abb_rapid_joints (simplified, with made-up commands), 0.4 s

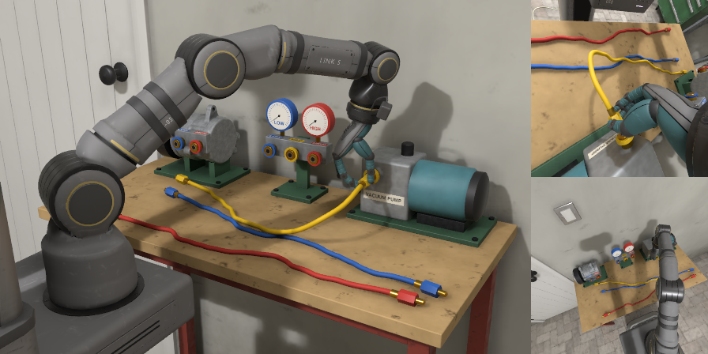R joints 28 46 -1 56 10 86 -142, 512 -231 101, 20 -38 -90, -32 84 -43, 12, tips 13 28 104, 19 53 105, 3 52 105. Torso joints 486. Base. Camera -489 -689 513, 78 53 -35, 55 -83 -2
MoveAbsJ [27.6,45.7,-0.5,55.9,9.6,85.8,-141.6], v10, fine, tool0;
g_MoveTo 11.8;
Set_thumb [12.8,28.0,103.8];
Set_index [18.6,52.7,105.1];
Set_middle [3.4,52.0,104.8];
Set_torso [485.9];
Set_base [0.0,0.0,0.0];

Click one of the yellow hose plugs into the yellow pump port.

MoveAbsJ [27.5,44.4,-0.6,58.1,11.2,82.1,-137.9], v30, fine, tool0;
g_MoveTo 0.0;
Set_thumb [14.3,52.6,92.8];
Set_index [16.7,34.7,97.1];
Set_middle [3.9,41.6,99.3];
Set_base [0.1,0.1,0.0];
